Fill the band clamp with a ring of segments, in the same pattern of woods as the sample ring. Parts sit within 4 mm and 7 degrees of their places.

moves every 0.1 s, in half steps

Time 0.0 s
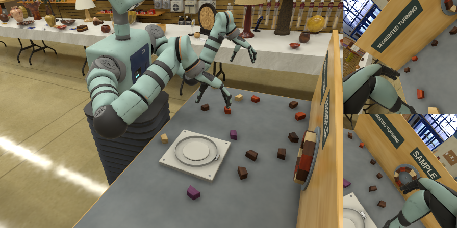C535 R526604412500600500594500467080t513490603i518589604m503590605e453591375 L576612515500600500405500532081t513510603i518411604m503410605e515627513

R499496503 L499498503
B499504501
B496513503
B492525506
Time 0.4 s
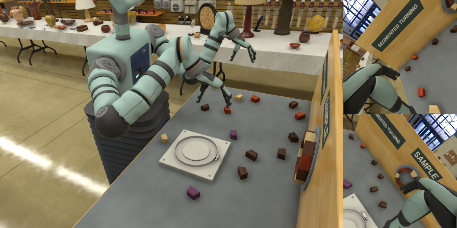C535 R527605415500600501595501468080t513490603i518589604m503590605e454591378 L576612518500600501405499532081t513510603i518411604m503410605e515627516

L498496516 B489537509
B486547511
B483553513
B482557514
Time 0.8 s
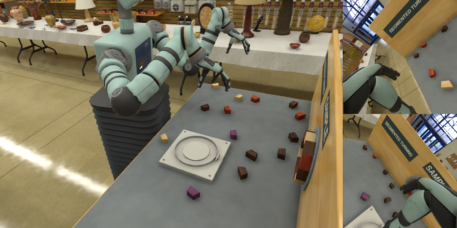C535 R531604443500600500596500472080t513490603i518589604m503590605e459590399 L576612548500600500404500528081t513510603i518411604m503410605e515626539

B482557514
B483555513
B484550512
B487542511
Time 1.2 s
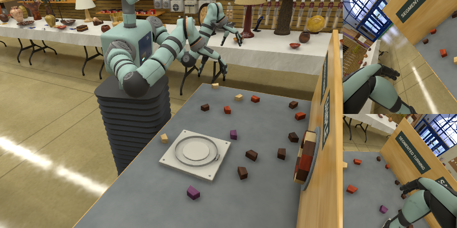C535 R534604472500600500597500475080t513490603i518589604m503590605e463591426 L575612579500600500403500524081t513510603i518411604m503410605e514627568

B490532508
B494520505
B498508502
hold
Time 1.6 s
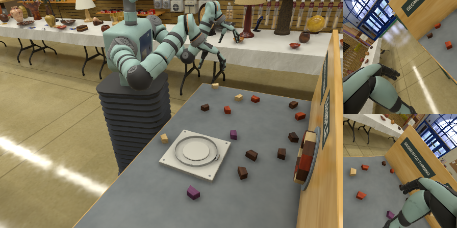C535 R535604481500600500597500477080t513490603i518589604m503590605e465591436 L574612588500600500403500523081t513510603i518411604m503410605e513627580

hold
hold
R496494511
hold
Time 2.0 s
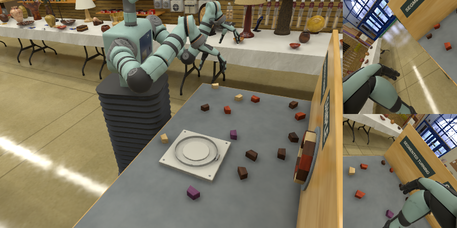C535 R535604480500600500597500476080t513490603i518589604m503590605e465591436 L574612587500600500403500523081t513510603i518411604m503410605e514627579

hold
hold
hold
hold
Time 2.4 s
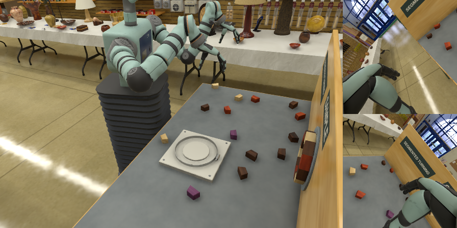C535 R535604480500600500597500476080t513490603i518589604m503590605e465591436 L574612587500600500403500523081t513510603i518411604m503410605e514627579

R508518508500496500500t500502501i500498501m500497500
R518544516500492500500t500508501i500492501m500492500
R529568522500488500500t500511501i500489501m500488500
R538588527499486498500t500512500i500488500m500488500e522588525
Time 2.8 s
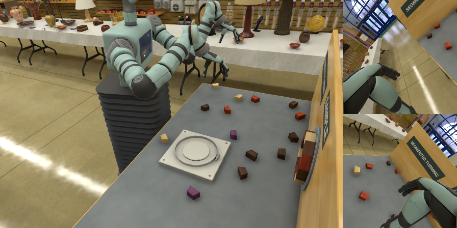C535 R539614483499600501598501482073t513497605i518581606m503582605e467599438 L574612587500600500403500523081t513510603i518411604m503410605e514627579

R542602530499484498500t500512500i500489500m500488500e522598534
R544608531499482498500t500512500i500489500m500488500e515596539
R544610531499482498500t500509500i500494500m500496500e512588543
R542608532499482498500t500502500i500499500m500499500e509578544
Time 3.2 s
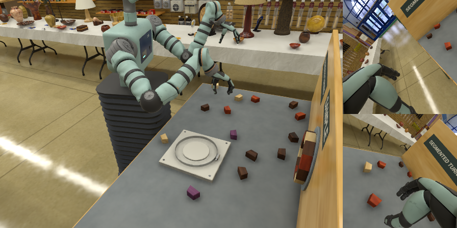C535 R550641490499600500600501497045t513511605i518568605m503570605e471619446 L574612587500600500403500523081t513510603i518411604m503410605e514627579

R539596529499484498500t500502500i500499500m500499500
R533580525499486498500t501513498i500491499m500494499
R523558518499490498500t500501500i500498500m500498500
R516536511499494498500t500507499i500495499m500497499
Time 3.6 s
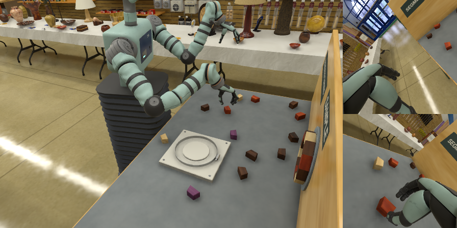C535 R556657494499600500600501506035t513517604i518564605m503566605e472630454 L574612587500600500403500523081t513510603i518411604m503410605e513627579

R507516506499496498500t499495500i500503500m500500501
Rt500496500
hold
hold
R499498503
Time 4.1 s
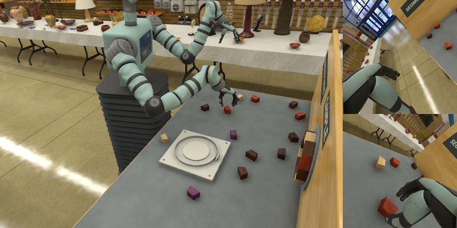C535 R557659494500600500600500507041t513513604i518566605m503566606e472631454 L574612587500600500403500523081t513510603i518411604m503410605e513627579

hold
R497506503t500506500i500495500m500493499
R497522503502500499500t500512500i500489500m500488499
R497526503t500512500i500488500m500487499
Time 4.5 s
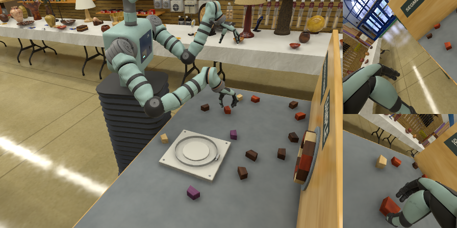C535 R557662495500600500600500507032t513517604i518562605m503561605e471632455 L574612587500600500403500523081t513510603i518411604m503410605e513627579

R497518503500500500500t500509500i500493500m500495500
R499508503t500497500i500495500m500499500
Rt500503499i500498499m500498499
Rt501512497i500493498m500495498
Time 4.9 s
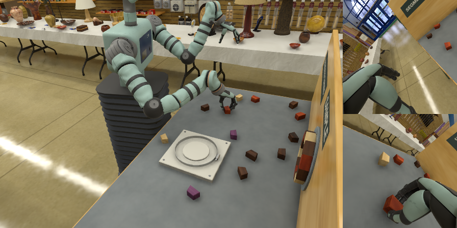C535 R557665495500600500600500507023t513520604i518555605m503556605e471633456 L574612587500600500403500523081t513510603i518411604m503410605e513627579

R496498502t502521494i499490497m500494498
Rt502521493i499489496m500494498
Rt502521493i499487496m500492498
R499490503
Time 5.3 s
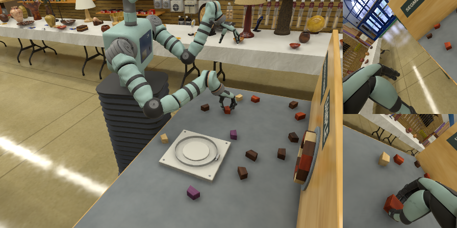C535 R557665495500600500600500507019t513523604i517555605m503555605e471633456 L574612587500600500403500523081t513510603i518411604m503410605e513627579

R499478503
R493462488500498500500i500486496m501492497
R480448465500492500500
R466444438500486500500
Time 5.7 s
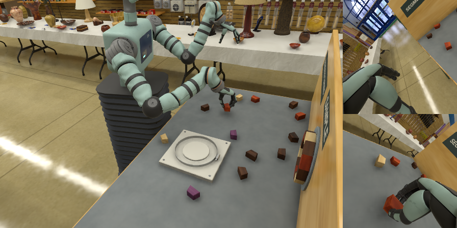C535 R556660493500600500600500509019t513523604i517555605m503555605e469629452 L574612587500600500403500523081t513510603i518411604m503410605e513627579

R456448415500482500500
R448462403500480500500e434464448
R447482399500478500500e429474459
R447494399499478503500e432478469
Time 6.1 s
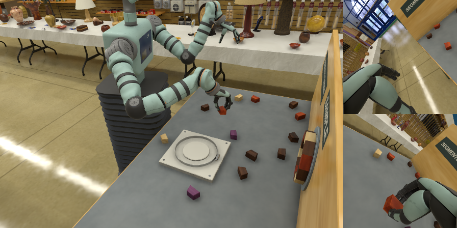C535 R545651470501600501597499525019t513523604i518555605m504555605e455622440 L574612587500600500403500523081t513510603i518411604m503410605e514627579

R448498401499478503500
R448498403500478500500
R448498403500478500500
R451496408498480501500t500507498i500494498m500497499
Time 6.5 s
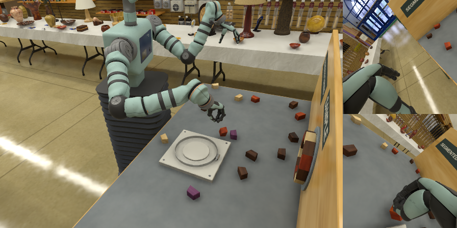C535 R535651450500600501592499539000t514537600i517545603m504548603e442617435 L574612587500600500403500523081t513510603i518411604m503410605e514627580

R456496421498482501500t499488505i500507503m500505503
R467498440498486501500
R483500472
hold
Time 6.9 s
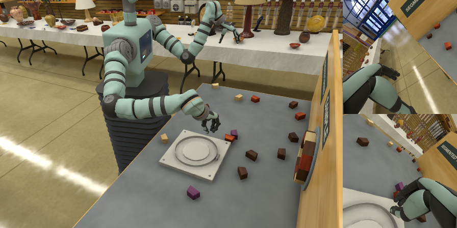C535 R527651434500600501587500550011t513528604i517551605m504552605e438615434 L574612587500600500403500523081t513510603i518411604m503410605e514627580

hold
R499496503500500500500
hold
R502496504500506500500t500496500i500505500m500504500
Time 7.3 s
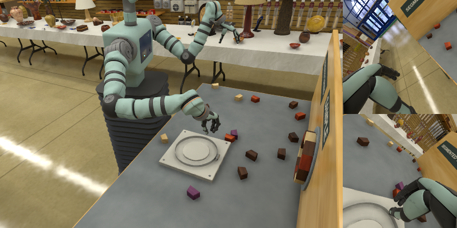C535 R527651434500600501587500550014t513526605i517552606m504553606e438615434 L574612587500600500403500523081t513510603i518411604m503410605e514627580

R510494507500518500500t500490500i500510500m500510500
R519492509500534500500t500485500i500515500m500514500
R531494510497550499500t500483500i500516500m500515500
R537496514497560499500m500512500
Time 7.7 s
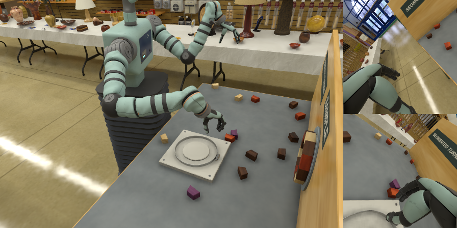C535 R532651435500600500596500527040t513513605i517566606m504566606e438613434 L574612587500600500403500523081t513510603i518411604m503410605e514627580

R541496515499566498500
R543506514500568500500e539514509
R542520516500568500500e551530517
R541526515499566498500
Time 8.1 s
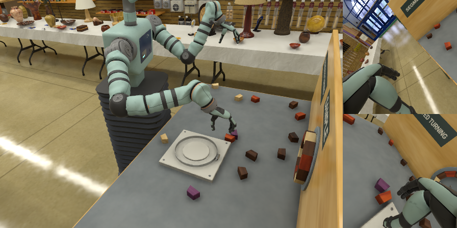C535 R541653438499600501597501476054t513506605i517572606m504573606e446616435 L574612587500600500403500523081t513510603i518411604m503410605e514627580

R536526513499558498500
R527520512497546499500
R517514510498532501500
R510506507500520500500
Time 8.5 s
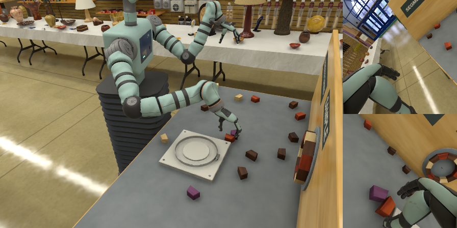C535 R548659440500600500582500443054t513506605i517572606m504573606e455621440 L574612587500600500403500523081t513510603i518411604m503410605e513627579

hold
R499498503
hold
hold
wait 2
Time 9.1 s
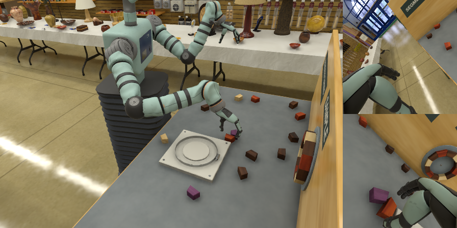C535 R549659440500600500580500440054t513506605i517572606m504573606e457622441 L574612587500600500403500523081t513510603i518411604m503410605e513627579

R497494503
R495492504
hold
hold
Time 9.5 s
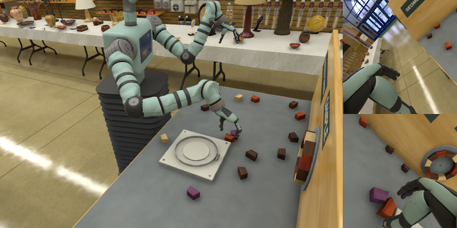C535 R549659440500600500580500440054t513506605i517572606m504573606e456622441 L574612587500600500403500523081t513510603i518411604m503410605e513627579

R501520502498502501500t500501500m500499500
R503538501t500507500i500494500m500493500
R501528502t500512500i500489500m500488500
R498510501t500511500i500489500m500488500
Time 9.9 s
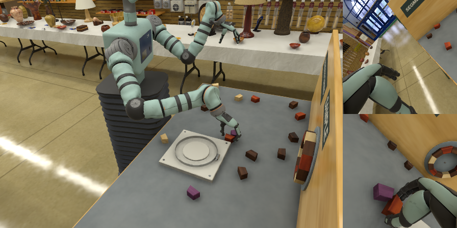C535 R549665440499600500580500439039t513513605i517565606m504565606e457624442 L574612587500600500403500523081t513510603i518411604m503410605e514627579

R499502503t500510500i500495500m500494500
R499498503t500499500m500497500
Rt501506499i500493499m500498499
R499496503t501514497i500488497m500495498
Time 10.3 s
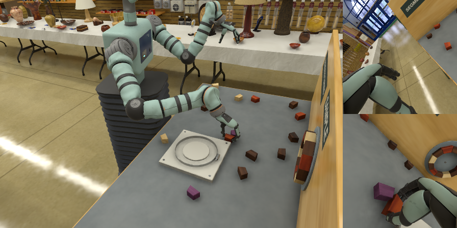C535 R549665440499600500580500439033t513516605i517562606m504560605e457625442 L574612587500600500403500523081t513510603i518411604m503410605e513627579

Rt502521494i500485496m500494497
Rm500495498
Rt502522494i500484496m500493498
R499490503
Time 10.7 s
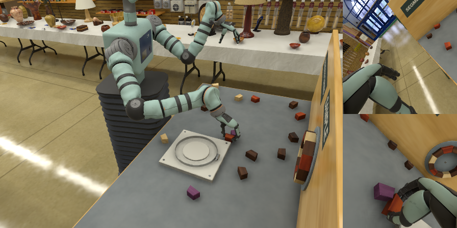C535 R549665440499600500580500439030t513517604i518561605m504559604e457625442 L574612587500600500403500523081t513510603i518411604m503410605e514627579

R499466503
R494444501500502500500i499484496
R478442494500510500500
R461450486500518500500
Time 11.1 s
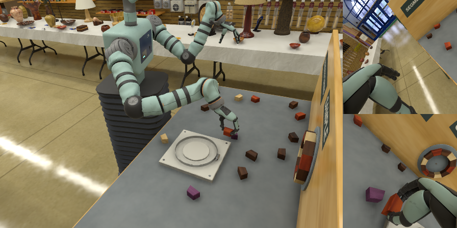C535 R546655439500600500576500435030t512517604i518561605m504558605e456621440 L574612587500600500403500523081t513510603i518411604m503410605e513627579

R442462477500526500500
R428472475500534500500
R430484476500532500500
R440494478500528500500
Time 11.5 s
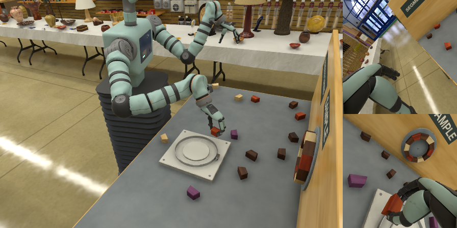C535 R534651434500600500562500421030t512517604i518561605m504558605e446616436 L574612587500600500403500523081t513510603i518411604m503410605e513627579

R456502484499522503500
R472504491499514503500
R486502498
hold
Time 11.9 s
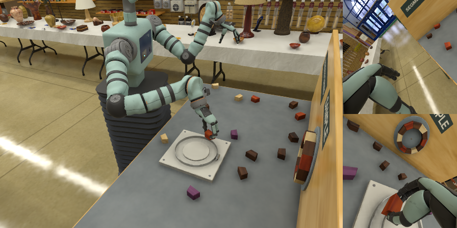C535 R527652431500600499552500415030t512517604i518561605m504558605e441615434 L574612587500600500403500523081t513510603i518411604m503410605e514627580

hold
R498502501501508497500
R497510499503514497500t503522494m500494499
R498518501
